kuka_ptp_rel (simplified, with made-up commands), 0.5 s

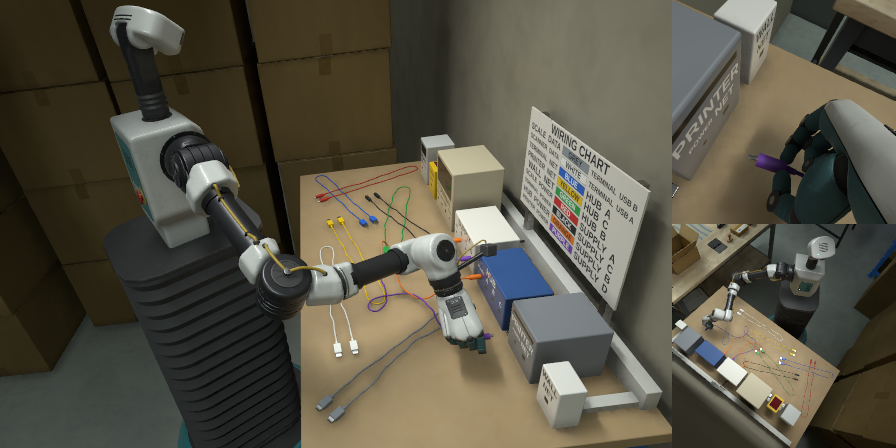R joints -6 65 89 33 -84 131, 358 -672 898, 36 -2 -93, -50 -85 -17, 2, tips 17 34 107, 18 56 109, 7 45 63, -10 43 56, -22 42 51. Torso joints 370. Base. Camera -215 -1116 1658, 43 73 -53, 82 -56 -10

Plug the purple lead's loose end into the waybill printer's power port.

PTP_REL {A1 18.66, A2 -13.76, A3 -17.69, A4 -15.75, A5 -0.16, A6 -10.51}
GRIP(0.0)
SET_thumb({thumb_x 0.5, thumb_y 3.9, thumb_z -1.9})
SET_index({index_x 0.9, index_y -2.6, index_z -2.7})
